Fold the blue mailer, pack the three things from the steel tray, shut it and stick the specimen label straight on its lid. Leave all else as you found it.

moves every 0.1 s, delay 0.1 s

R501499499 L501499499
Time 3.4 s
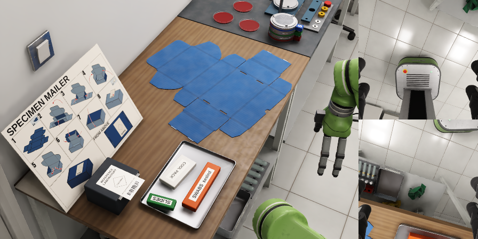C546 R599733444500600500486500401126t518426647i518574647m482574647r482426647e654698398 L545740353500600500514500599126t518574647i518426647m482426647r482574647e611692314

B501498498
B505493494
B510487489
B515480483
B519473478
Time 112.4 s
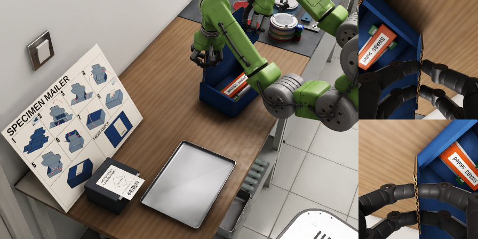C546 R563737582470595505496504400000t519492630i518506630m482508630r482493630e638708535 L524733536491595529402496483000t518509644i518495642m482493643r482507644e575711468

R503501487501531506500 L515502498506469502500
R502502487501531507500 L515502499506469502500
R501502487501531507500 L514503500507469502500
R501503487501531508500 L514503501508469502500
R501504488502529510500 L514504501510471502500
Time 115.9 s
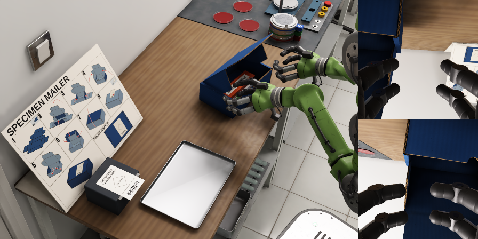C546 R586746550427538557446520418026t519479630i518521630m482521630r482480630e706723505 L543748509427548548448505415057t518538647i518465647m482465647r482536647e614726407

R501483482516482474500 L473495492484508493500
R494480486516482475500 L476497508481521498500
R487478490516482475500 L476497516480528501500
R483477493516482475500 L476497517480529501500
R481476495516481474500 L476497517479529501500
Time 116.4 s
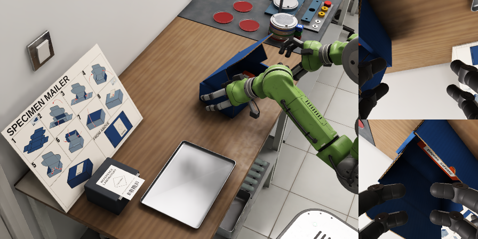C546 R584736542432555548493560420026t519479630i518521630m482521630r482479630e702721508 L530747510444568548426485434079t518548647i518452647m482452647r482547647e615729424

R481476495516481474500 L476498517479529501500
R481475495516482475500 L477497518480529501500
R482476495515483476500 L478497518480529501500
R480476498511487482500 L476499523479529501500
R478477502507492489500 L475500530479529501500
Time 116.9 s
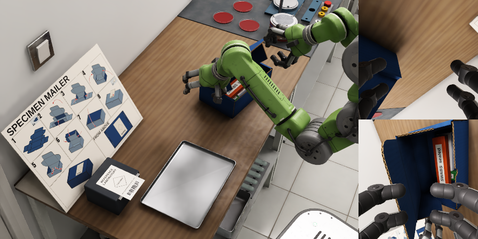C546 R573724539445570545546571446026t519479630i518521630m482521630r482479630e677720510 L517746519468585543405470490080t518548647i518452647m482452647r482547647e593727446

R476478506504496494500 L474501536480529501500
R476479508 L474502539480528501500
R486487506 L477503542482526501500
R497495502 L483503545484523502500
L490503548487519502500
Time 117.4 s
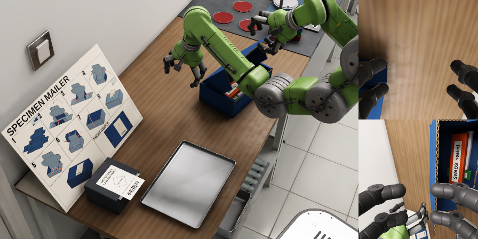C546 R562715542448572546554569452026t519479630i518521630m482521630r482479630e658714510 L503748540485597521415477548080t518548647i518452647m482452647r482547647e568711472

R503499499 L497502546490515501500
L501501529494509501500
hold
hold
L500500498
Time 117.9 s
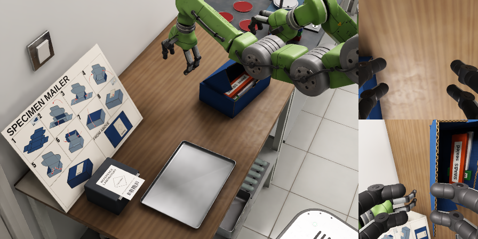C546 R563715543448572546554569452026t519479630i518521630m482521630r482479630e658715510 L501749555488599510426484565080t518548647i518452647m482452647r482547647e559693489

hold
R501502500t500505500i500498500m500497500r500502500 L502500500501500500500
R503516501500499500500i500495500m500495500r500504500 L507500505503500498500
R503529501500498500500 L512501510504499497500
R498530504t500500499i500499499m500499499r500501499 L515501512505499496500
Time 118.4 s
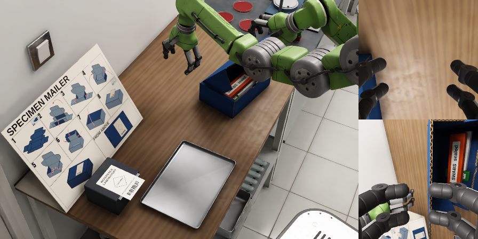C546 R563722542448572545555569453018t519484630i518518630m482517630r482482630e661717510 L503750557489598514425483564080t518548647i518452647m482452647r482547647e560694489

R493522507t500502499i500496498m500496498r500504498 L515500512506499495500
R494511506t500502501i500496501m500496501r500504501 L514501512506500495500
Rt500503501 L514502512505500495500
R500500499t500503500i500496501m500496501r500503501 L514503512504500497500
Rt500504500i500495500m500495500r500505500 L514505512503499498500
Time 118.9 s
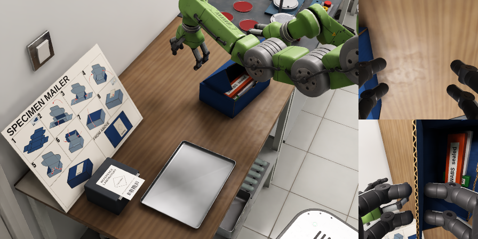C546 R561728545447572545555569453011t519486631i518514631m482514631r482486631e662719510 L510751564497597523424483562080t518548647i518452647m482452647r482547647e561695490

Ri500495500m500495500r500505500 L514507512
R502499499501500502500t500503500i500495500m500495500r500505500 L513508512500500500500
R504503497505500506500t500504500i500495500m500495500r500505500 L512508512
R506507495509500511500t500504500i500495500m500495500r500501500 L513510512
R506508495511500513500t500500499i500498498m500498498r500503498 L514518511
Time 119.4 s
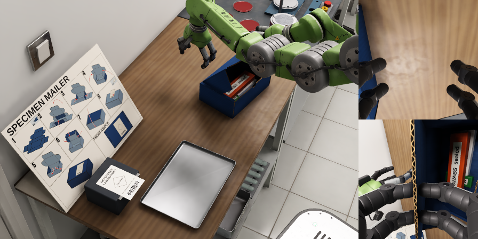C546 R561728544443566549550575457000t519491631i518507631m482507631r482491631e664720510 L517756571498597524423483562080t518548647i518452647m482452647r482547647e563694493

R503507497512500514500t500502497i500494495m500494495r500507495 L515526510
R501506499513500514500t500506495i500491493m500490493r500512493 L513525505
R500505500513500514500i500490494r500513493 L510519500
R499505500512500514500t500507496 L506510498
R499505500513500515500
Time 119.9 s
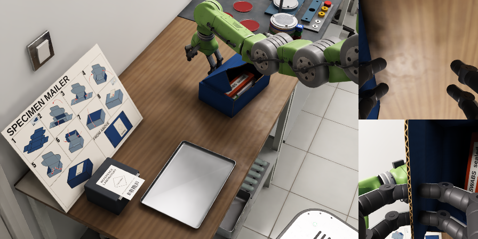C546 R562731544430539560529592475000t519490630i518507630m482507630r482491631e680725510 L523767575498597524423483562078t518548647i518453647m482452647r482547647e566695495

R498506501513500515500 L502501497
R497508502513500514500r500513492 Li500497500
R497512502513500514500 L501501498498500501500i500495500
R497516502512500514500 L501501498497500503500i500494499
R496520504512500513500t500508495i500492496m500491496 L502501498496500504500i500492499m500497500
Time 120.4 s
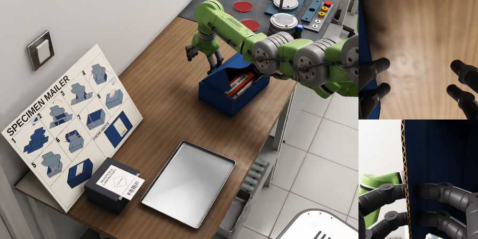C546 R562733544424505565504600496000t519490630i518506629m482506629r482491630e686728511 L523766575496597522424483562076t518548647i518456647m482454647r482547647e566694496

R494521505512500513500 L502501499495500504500m500497500
R493521506512500513500 L502501499495499504500i500493499m500497499
R492520506510500511500t500504498i500493497m500493497r500509496 L502501498496499504500i500493499m500497499
R493514505503500504500t500502499i500497498m500497498r500504499 L502500498496500504500i500493499m500497499
R495509503496500495500t500500499i500499499m500499499r500501500 L503499498495500504500i500493499
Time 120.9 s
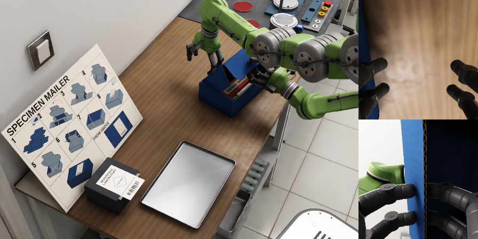C546 R559742547426476563482597515001t519491629i518508631m482508632r482490630e679732510 L523767575489598515425482563078t518548647i518453647m482453646r482547647e568692499

R498506501491500489500t500499500i500499498m500499498r500500499 L504494497m500496500
R499505500488500486500t500501500r500501500 L506487495i500494499
R500505499488500485500t500500501i500498497m500498497r500501500 L507483493
R501506499488500485500t500497501i500499496m500500496r500498501 L509481491
R502506498487500485500t500490503i500507496m500507496r500491503 L511479489
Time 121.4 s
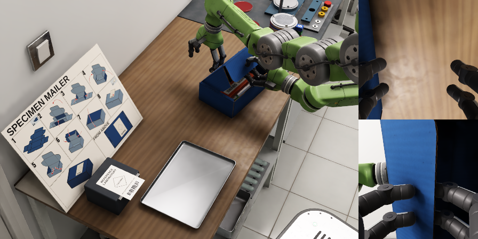C546 R558745547424503565502600498007t519490627i518512633m482512633r482489628e681730510 L525761573486598512425482564080t518548647i518452646m482452647r482547647e570693499

R502506498487500485500t500493504i500503495m500503495r500494504 L512478488
R502507498487500485500t500487505i500507496m500507496r500488505 L512481489m500499500
R503508497487500485500 L511486490i500497500
R505512496488500486500t500484505i500508497m500508497r500485504 L509492491m500501500
R506513494490500488500t500491503i500503501m500503501r500491502 L509497491
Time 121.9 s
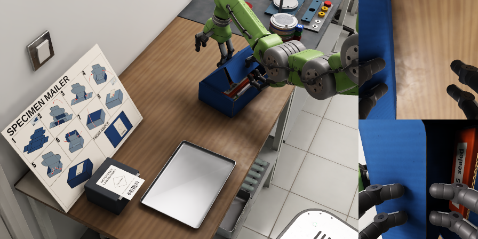C546 R560749545429536561527593476029t519476631i518521628m482521629r482477631e682728510 L530751569486598512425482564080t518548647i518452646m482452647r482547647e574699494

R507516493493500491500t500488501i500506502m500506502r500488501 L508500492m500499500
R507516493495500495500t500493501i500507502m500507502r500492500 L507502494
R506518494498500498500t500495501r500494499 L505503495
R504519495501500501500t500499499 L505504495m500496500
R503518497503500504500r500501499 L504504495i500492499m500495499
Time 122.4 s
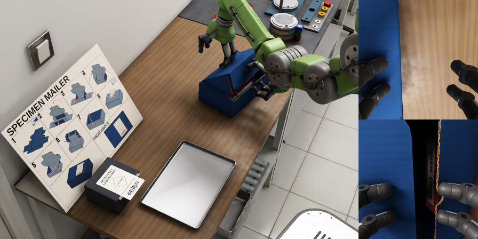C546 R564758542433548557536588468051t519464632i518530630m482530630r482464631e682727510 L533752566486598512425482564078t518548647i518454647m482454647r482547647e576702491

R502516498504500505500t500501499r500504499 L504504496
R502515498504500504500t500502500r500504500 L504504496i500491500m500494500
R502514498503500503500t500502500r500504500 L503504496
R502513497502500502500t500502501 L503504496
R502511497502499502500t500502501r500502500 L503504496m500495500
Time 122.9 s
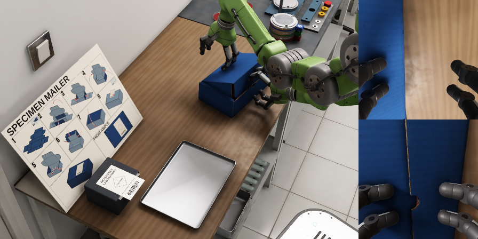C546 R565767541430539560529592474049t519467630i518531630m482531631r482469630e684729511 L534753565486598512425482564080t518548647i518452647m482452647r482547647e577703490

R501507498 L503504496
Rt499501502r500500501
Rr500499500
Rr500499500
R500499500
R502499498 L500502498i500492499
